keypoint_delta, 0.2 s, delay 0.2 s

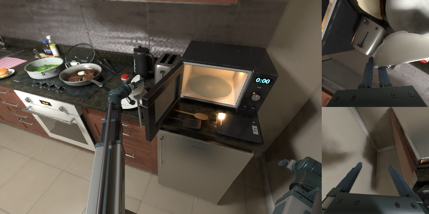R 593 664 323, 42 82 39, -68 0 73, 80. L -125 498 829, 47 12 88, -74 59 32, 13. Camera 1553, 0 66 75, 100 0 0

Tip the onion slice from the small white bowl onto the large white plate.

R500500500 L500496499514485496487491508
